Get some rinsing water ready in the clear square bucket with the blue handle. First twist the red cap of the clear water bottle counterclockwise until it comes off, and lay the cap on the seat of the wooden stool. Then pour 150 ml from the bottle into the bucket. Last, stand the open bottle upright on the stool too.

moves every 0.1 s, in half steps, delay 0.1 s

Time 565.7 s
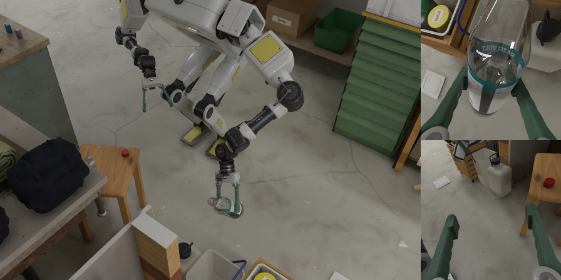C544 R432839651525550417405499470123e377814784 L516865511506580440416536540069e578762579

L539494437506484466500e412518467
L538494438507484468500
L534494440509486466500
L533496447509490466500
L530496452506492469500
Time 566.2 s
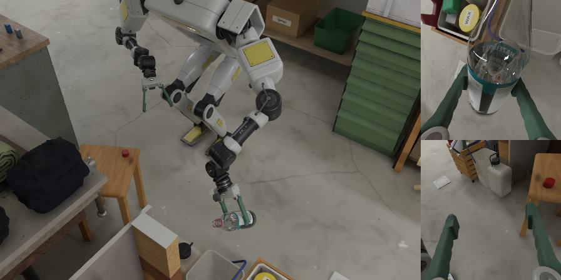C544 R432839651525550417404499470123e377814784 L527863494537577448424557532069e556767571

L527496455506492472500
L521496466506494479500
L513496477504496485500
L507496488502498491500
L501498496501500496500
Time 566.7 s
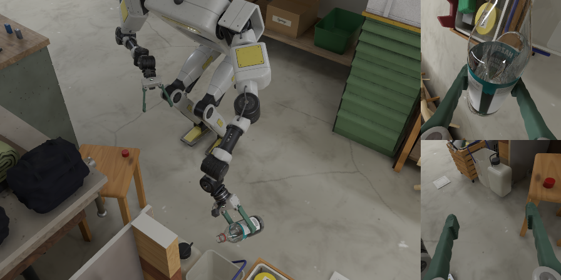C544 R433839651525550417405499470123e377814784 L533862484554571455435569530069e534770569

hold
hold
hold
R499508502e505508504 L499506502e504512501
R500522500501500498500e518526509 L499522502501500498500e517536501
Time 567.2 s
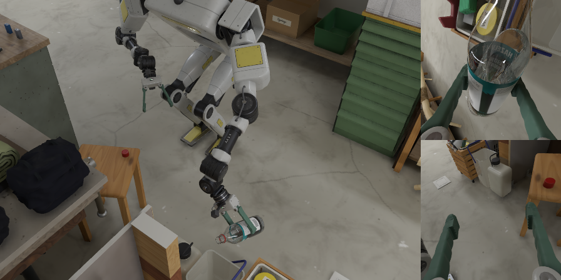C544 R432839651525550417405499470123e377814784 L533863484555570455435570531069e532770569

R500538500e531546512 L500538503e524560501
R500550500e535552514 L500550500e529570502
R500554500e532550514 L500552500e526572502
R500546500e527548511 L500544500e523566503
R499542502e524546508 L498538499e522562502
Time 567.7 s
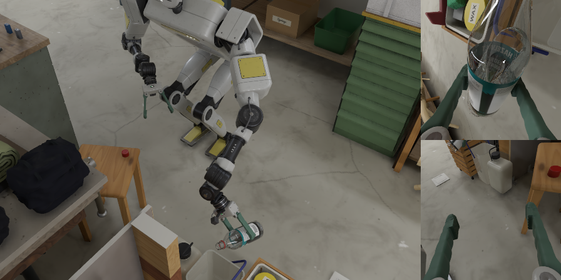C544 R433851651526550418405500470123e384825787 L533875485555570455436570531069e537785570

R498538499e521544506 L500534497e522560502
R500538500e521542506 L498534499e520558503
R500538500e522540507 L500534500e519560508
R500536500e524536508 L499532502e520562510
R500526500e524534506 L500524500e522560514
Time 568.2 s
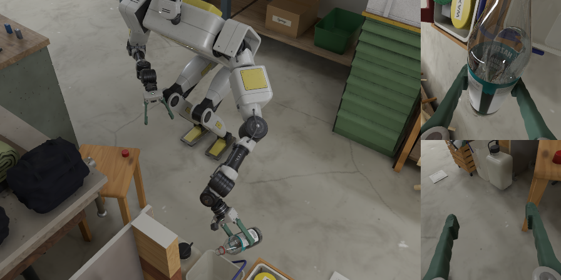C544 R432862650526550417405500470123e389836789 L533885484555570455436570531069e542801571

Re521520506 Le519544515
R500502500499500502500
hold
hold
hold
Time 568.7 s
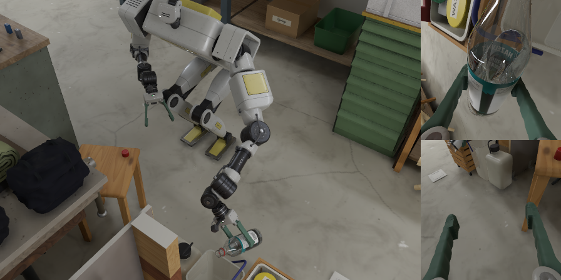C544 R432864650526550417405499470123e394841790 L533887484555570455436570531069e545810574

L504494505507500491500
L507486508515500481500
L507482508520500475500
L508478506522500472500
L505470506522500472500
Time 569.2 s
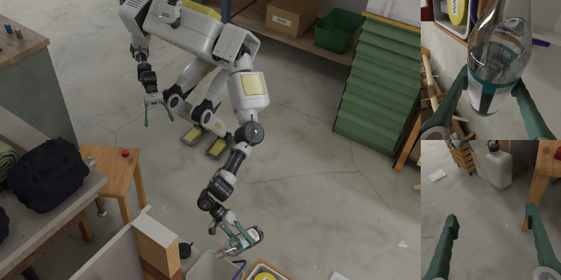C544 R432864650526550417405499470123e394841790 L534885485565567462446575539069e538809572

L502460504520500475500
L499460502516500479500
L500466500513500483500
L500474500
L497482500502500497500
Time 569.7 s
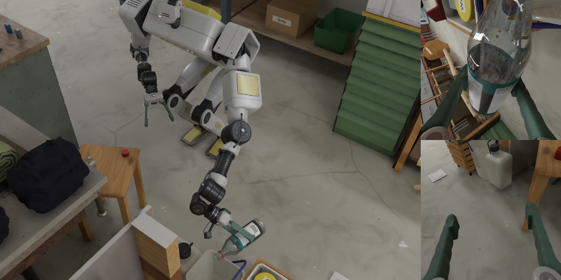C544 R432864650526550417405499470123e394841790 L535876486577557472461577551069e524804568

L500486500
L500486500
hold
hold
hold
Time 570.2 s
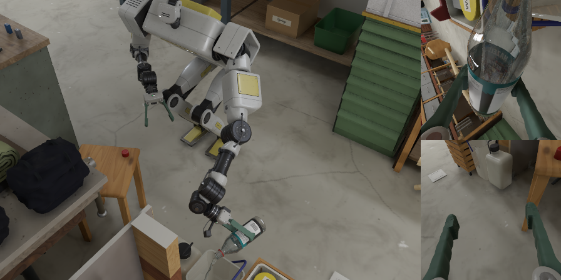C544 R432864650526550417405499470123e394841790 L535874486577557473461577551069e524803568

hold
hold
hold
hold
hold
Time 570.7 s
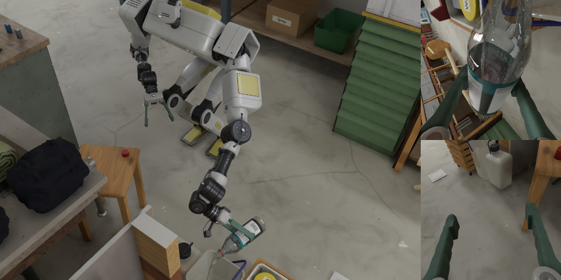C544 R432864650526550417405499470123e394841790 L535874486577557473461577551069e524803568

hold
hold
hold
hold
hold
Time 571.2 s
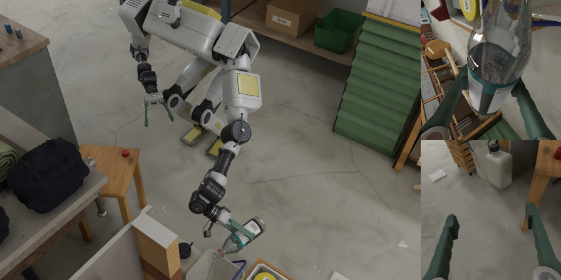C544 R432864650526550417405499470123e394841790 L535874486577557473461577551069e524803568

hold
hold
hold
hold
hold
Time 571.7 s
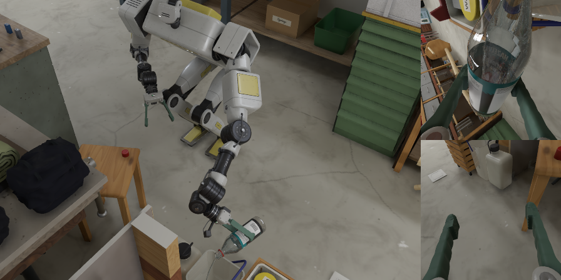C544 R432864650526550417405499470123e394841790 L535874486577557473461577551069e524803568

hold
hold
hold
hold
hold
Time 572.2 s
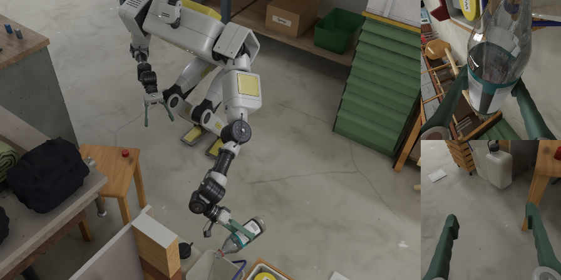C544 R432864650526550417405499470123e394841790 L535874486577557473461577551069e524803568

hold
hold
hold
hold
hold
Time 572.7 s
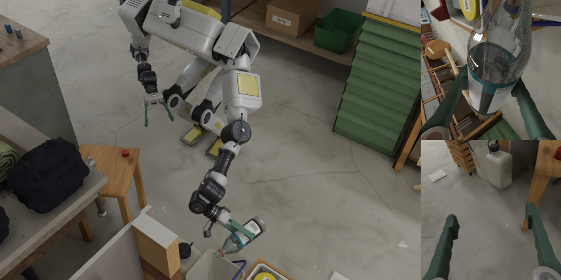C544 R432864650526550417405499470123e394841790 L535874486577557473461577551069e524803568

hold
hold
hold
hold
hold
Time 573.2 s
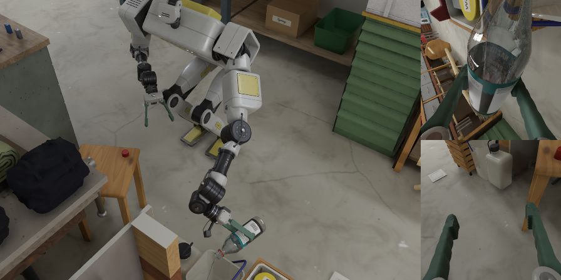C544 R432864650526550417405499470123e394841790 L535874486577557473461577551069e524803568

hold
hold
hold
hold
hold
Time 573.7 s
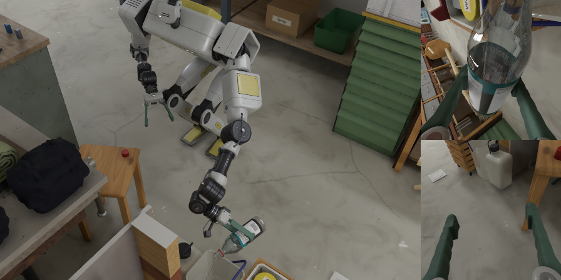C544 R432864650526550417405499470123e394841790 L535874486577557473461577551069e524803568

Le515516507
Le526526512
Le527526514
Le523520513
Le521520512
